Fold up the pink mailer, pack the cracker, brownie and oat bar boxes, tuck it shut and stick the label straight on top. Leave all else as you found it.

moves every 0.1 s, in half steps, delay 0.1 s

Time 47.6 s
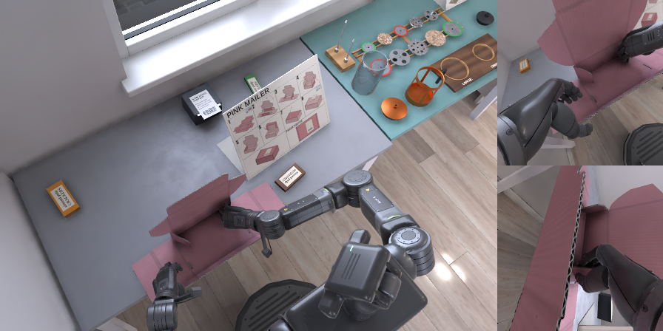C564 R502856371489579560401497486000t514545621i522557625m504557624r488557621l472556610e603812378 L464842311531594514543500410061t515491624i521415625m504416625r488415622l472413609e471807205

L470528551e486530550
L467488566
L476478573
L495480573
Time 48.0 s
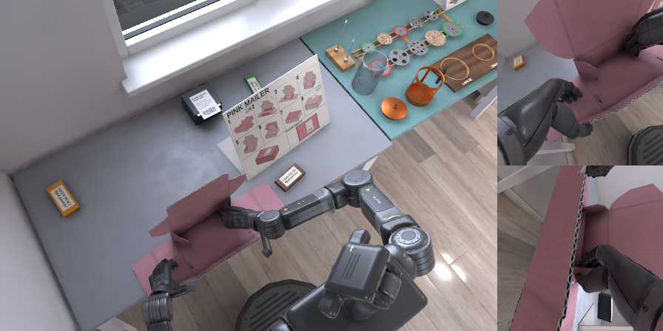C564 R502856371489579560401497486000t514545621i522557625m504557624r488557621l472556610e603812378 L459850318531594514542499409061t515492624i521415625m504416625r488415622l472413609e469812214

L519478568500498500500t500498501
L544480558
L562488545t501497501
L570498528t502497500
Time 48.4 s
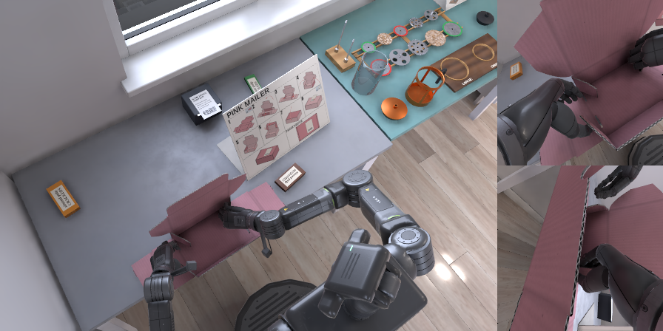C564 R502856371489579560401497486000t514545621i522557625m504557624r488557621l472556610e603812378 L461846332531594514543499410062t513492624i521415625m504416625r488415622l472413609e466817227

L573508510
L556488504t503499500
L516444507
L476418503505498504500t502501500
